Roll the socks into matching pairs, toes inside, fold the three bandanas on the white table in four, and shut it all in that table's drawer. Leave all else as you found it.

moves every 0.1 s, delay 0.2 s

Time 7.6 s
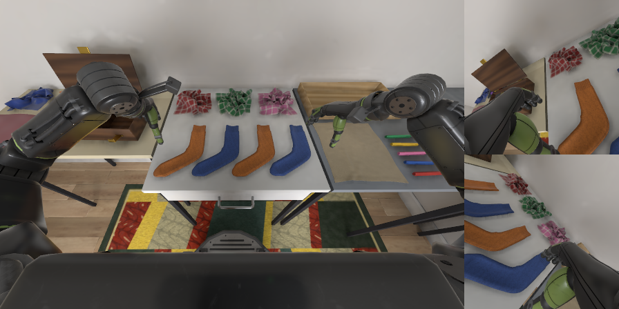C555 R574593342500600500459500591086t515496624i521597626m504598625r488598622l472598605e629574265 L445585337500600500537500407086t515504624i521403626m504402625r488402622l472402605e389568288 E500555

R491502505500502500500t500512500i500490500m500488500r500488500l501490502 L516503496501511500500t500488500i500510500m500512500r500512500l501510502e500488503
R490503506t500512500i500489500m500488500r500488500l500487501 L518504496500512499500t500488500i500511500m500512500r500512500l500513501e500489503
R489503507501501500500t500510500i500489500m500489500r500489500l500489500 L520504495500513499500t500489500i500511500m500511500r500511500l500511500e502494504
R487504509501502499500t500502500i500498500m500499500r500494500 L521505494500514500500i500505500m500505500r500505500l500509500
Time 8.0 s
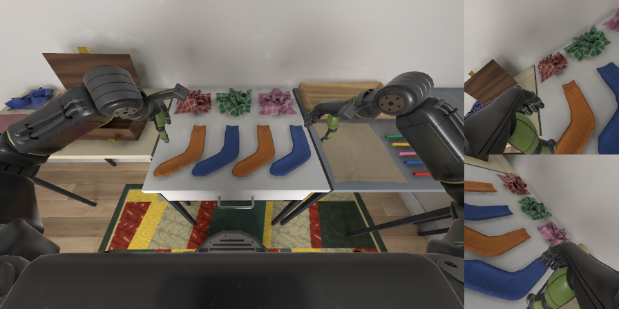C555 R571593344499600499461501592058t515510624i521583626m504584625r488584622l473587609e626576269 L452586336499600500522500402058t515490624i521417626m504417625r488416622l473413609e388563289 E500555

R486505510t501513498i500493499m500496499r500496500l500496500 L523505494500515500500t500498500i500504500m500504500r500504500l500504500
R485505511500502500500t500503500i500498500m500498500 L524507493500516500500t500502500m500501500l500502500
R485506512500502500500t500508499i500493499m500496499 L525508493500517499500t500497499i500505499m500503499
R483506513500502500500t499497500i500501500m500499500l500499500 L527509492500517499500t500500499i500501500m500501500
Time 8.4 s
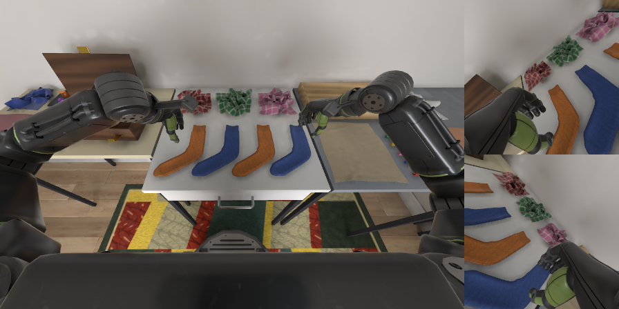C555 R565594348500600500463500593042t515519624i521575626m504576625r488574622l473576609e622579275 L461587334499600500501500400039t515480624i521426626m504426625r488426622l473424609e390563292 E500555

R482507513501502500500t500497500i500501500 L527510492500517500500t500495499i500502499m500501499
R482508514501502500500 L527511491501518500500t500500501i500498500m500499500
R482509515500502500500 L528511491501518499500t500500501i500499500
R482508515500502500500 L527511491500517499500
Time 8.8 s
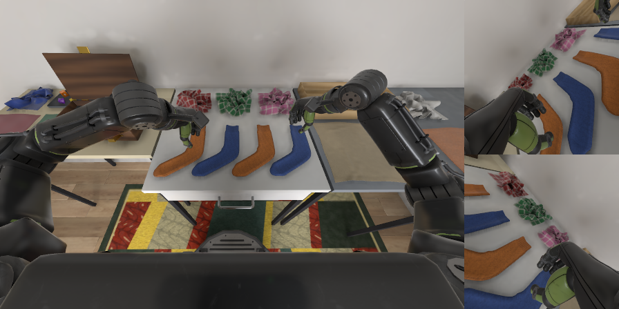C555 R558597354500600500466500594035t515523624i521572625m504573625r488573622l473575609e615583282 L473591331499600500476499403035t515479624i521429625m504428625r488428622l473425609e394566295 E500555

R482508515501502500500 L526512491500517500500
R482510515501502500500 L525513491500516500500
R483510515501502500500 L524514491500515500500
R483512514500502500500 L523516490500514500500
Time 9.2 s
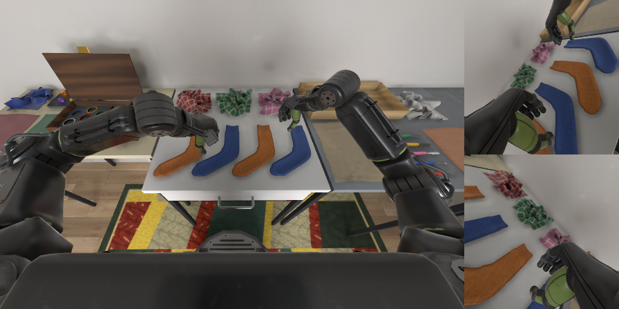C555 R551600360500600500469500595037t515521624i521572625m504573625r488573622l473575609e608585289 L485595328500600500451500413036t515479625i521428625m504427625r488428622l473425609e399569298 E500555

R483513514 L522518491500514499500
R484513514501501500500 L520518491500513499500
R485512514501502500500 L518518491500511500500
R486512513 L516517492500510500500
